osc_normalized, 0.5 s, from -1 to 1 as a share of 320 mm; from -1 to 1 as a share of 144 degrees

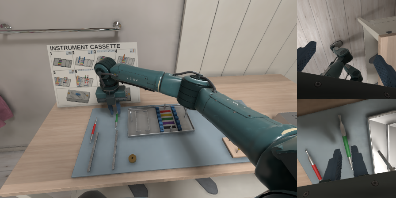R 561 -44 875, 0 0 -100, -26 -97 0, 19. L 287 423 982, 0 1 -100, 79 -62 0, 110. Base. Camera 109 -30 1309, 71 -27 -65, -35 -94 0

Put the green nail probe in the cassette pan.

[-0.011, 0.003, -0.068, 0.000, 0.000, -0.003, 0.65, 0.000, 0.000, 0.000, 0.000, 0.000, 0.000, -1.00, 0.000, 0.000, 0.000]
